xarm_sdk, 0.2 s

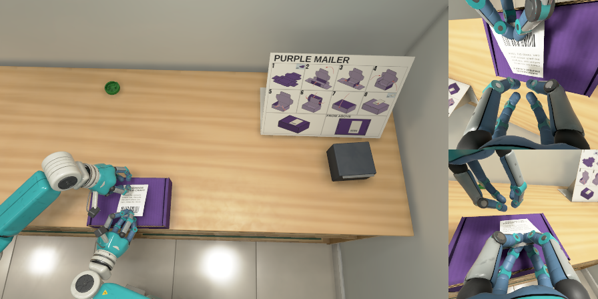R 543 82 939, 92 4 -38, -20 -80 -57, 0, tips 0 -7 120, 6 0 120, 0 6 121, -6 0 120. L 618 124 962, 21 -32 -92, -85 40 -33, 18, tips 0 16 123, 16 0 123, 0 -16 123, -16 0 123. Base. Camera 503 -214 1845, 32 10 -94, 31 -95 1
right.set_servo_cartesian([543.2, 82.4, 939.0, -123.8, -47.2, -61.3])
right.set_gripper_position(0)
right.move_thumb(0.0, -7.1, 120.3)
right.move_index(6.4, 0.0, 120.3)
right.move_middle(0.0, 6.1, 120.6)
right.move_ring(-6.0, 0.0, 119.7)
left.set_servo_cartesian([618.4, 124.1, 961.6, -160.3, -11.0, -119.2])
left.set_gripper_position(125)
left.move_thumb(0.0, 16.0, 123.2)
left.move_index(15.6, 0.0, 123.1)
left.move_middle(0.0, -15.9, 122.7)
left.move_ring(-16.1, 0.0, 123.1)
base.move(0.0, 0.0, 0.0)

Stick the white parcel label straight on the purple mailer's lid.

right.set_servo_cartesian([544.0, 83.1, 926.6, -124.1, -47.2, -61.1])
right.move_thumb(1.0, 0.2, 115.6)
right.move_index(-11.5, 3.0, 107.8)
right.move_middle(2.0, -13.9, 105.6)
right.move_ring(11.0, 0.0, 107.7)
left.set_servo_cartesian([621.9, 104.6, 933.8, -161.2, -11.9, -119.8])
left.set_gripper_position(127)
left.move_thumb(0.0, 15.8, 123.1)
left.move_index(15.7, 0.0, 123.0)
left.move_middle(0.0, -16.2, 122.8)
left.move_ring(-16.4, 0.0, 122.7)
base.move(0.2, 0.0, 0.0)
